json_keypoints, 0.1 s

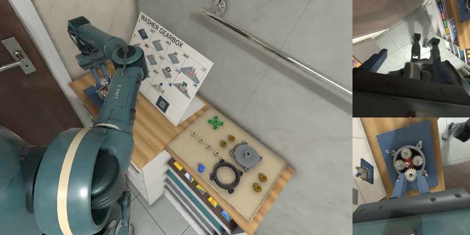R 541 -85 93, -19 -16 -97, -67 74 0, 25. L 241 243 453, 0 0 -100, 0 -100 0, 110. Base. Camera -56 -344 679, 57 -7 -82, -2 -100 8
{"right": {"points": [563.0, -65.6, 209.7, 555.7, -101.9, 93.4, 525.8, -68.6, 93.4]}, "left": {"points": [240.7, 242.8, 573.5, 240.7, 177.8, 453.5, 240.6, 307.8, 453.5]}, "base": [0.0, 0.0, 0.000]}

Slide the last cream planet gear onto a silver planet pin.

{"right": {"points": [563.2, -66.2, 205.8, 552.6, -98.4, 89.4, 529.9, -73.3, 89.5]}, "left": {"points": [240.5, 243.1, 573.4, 240.6, 178.1, 453.5, 240.5, 308.1, 453.4]}}
